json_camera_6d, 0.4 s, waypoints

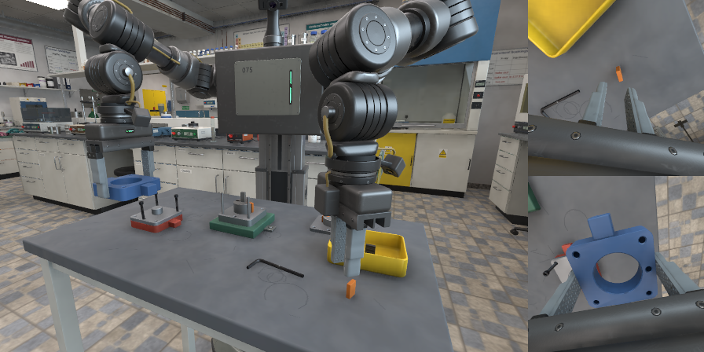R -271 17 531, 0 97 23, -44 21 -88, 92. L 117 122 385, 0 97 23, 24 22 -94, 26. Camera 267, 0 -97 -23
{"right": {"position": [-0.271, 0.017, 0.531], "rotation": [0.899, 0.097, -0.426, -0.437, 0.206, -0.875], "gripper": 0.092}, "left": {"position": [0.117, 0.122, 0.385], "rotation": [0.970, -0.061, 0.237, 0.244, 0.223, -0.944], "gripper": 0.026}}

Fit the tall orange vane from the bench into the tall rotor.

{"right": {"position": [-0.271, 0.013, 0.531], "rotation": [0.900, 0.097, -0.426, -0.437, 0.207, -0.875], "gripper": 0.082}, "left": {"position": [0.120, 0.136, 0.380], "rotation": [0.725, -0.154, 0.672, 0.689, 0.165, -0.706], "gripper": 0.026}}
